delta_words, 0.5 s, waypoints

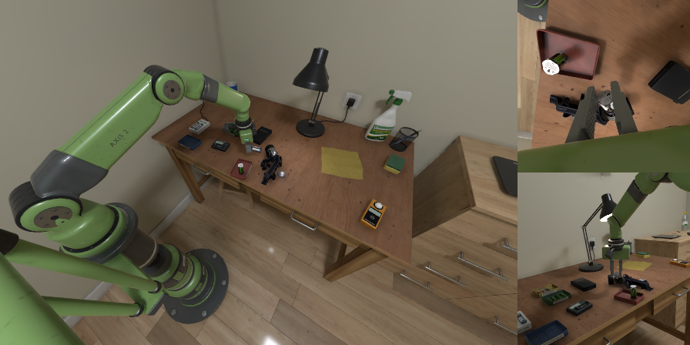R -47 552 593, 8 100 6, -18 -4 98, 23. Camera 631, 0 77 64, 100 0 0

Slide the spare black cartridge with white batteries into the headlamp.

R right 20 down 31 near 13 tipnear 6 ccw 14 tipright 14 close 23
